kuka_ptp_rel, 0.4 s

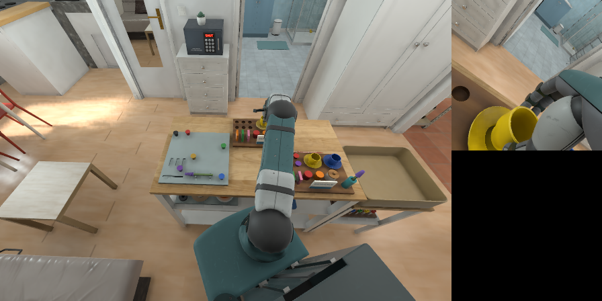R joints 36 68 59 14 -2, 677 -432 887, 1 -4 -100, 83 -56 3, 48, tips 15 15 124, 21 78 125, 4 78 126. Torso joints 700. Base. Head -24 53. Camera 8 143 1644, 55 -24 -80, -40 -91 0

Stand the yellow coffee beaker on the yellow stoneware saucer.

PTP_REL {A1 -0.05, A2 1.88, A3 -1.04, A4 -0.82, A5 0.00}
GRIP(32.9)
